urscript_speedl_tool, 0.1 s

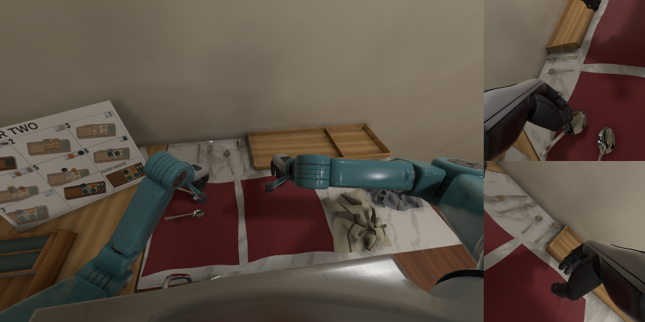R 120 475 292, 0 100 0, -11 0 99, 30, tips 15 24 124, 21 69 126, 4 69 125. L -145 498 261, -18 98 -13, -33 -18 -93, 0, tips 15 -43 122, 21 -54 124, 4 -55 124. Base. Camera 1402, 0 79 61, 100 0 0

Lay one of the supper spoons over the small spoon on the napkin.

speedl(in_tool([0.000, 0.000, 0.000, 0.00, 0.00, 0.00]), a=5) # right
rq_move(176) # right
set_thumb([0.000, 0.000, 0.000]) # right
set_index([0.000, 0.000, 0.000]) # right
set_middle([0.000, 0.000, 0.000]) # right
speedl(in_tool([0.051, 0.004, -0.004, -0.14, 0.02, -0.58]), a=5) # left
rq_move(255) # left
set_thumb([0.000, 0.000, 0.000]) # left
set_index([0.000, 0.000, 0.000]) # left
set_middle([0.000, 0.000, 0.000]) # left
set_base([0.000, 0.000, 0.00])
